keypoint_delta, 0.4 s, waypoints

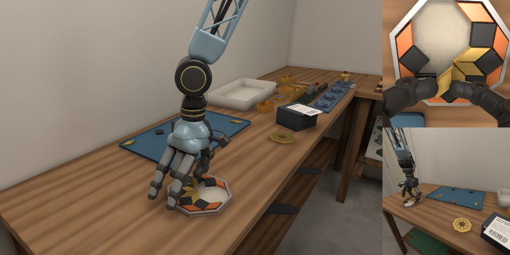R -4 412 589, -2 100 -3, -63 -3 -78, 13, tips 0 -22 159, 30 113 166, 0 14 160, -30 113 166. Camera 445, -1 41 91, 100 2 0

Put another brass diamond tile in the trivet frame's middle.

R501503498492500492509501511t500502498i500500500m500496498r500500500
